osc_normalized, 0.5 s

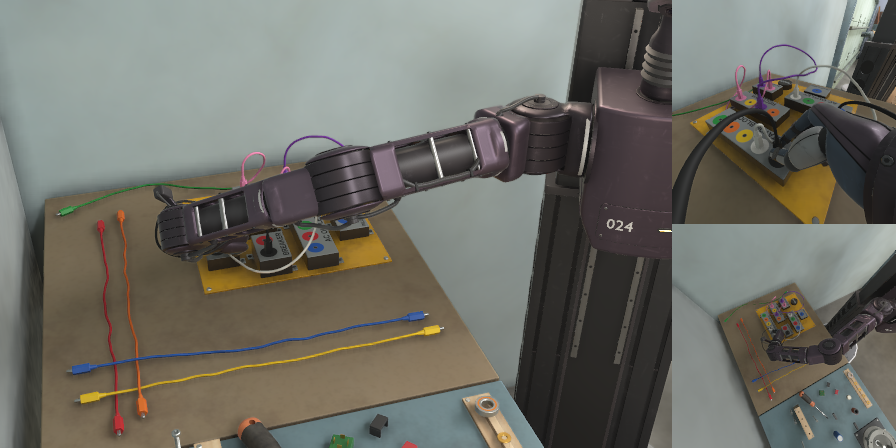R 111 -652 45, -46 -44 -77, -71 70 2, 0, tips 17 31 104, 13 48 106, 6 38 52, -8 36 47, -18 35 42. Base. Camera 1180 -175 829, -81 -21 -55, -24 97 -1

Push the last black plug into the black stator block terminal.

[-0.002, 0.008, -0.002, 0.008, 0.004, 0.396, 1.00, 0.000, 0.000, 0.000, 0.000, 0.000, 0.000, 0.000, 0.000, 0.000, 0.000, 0.000, 0.000, 0.000, 0.000, 0.000, 0.000, 0.000, 0.000]
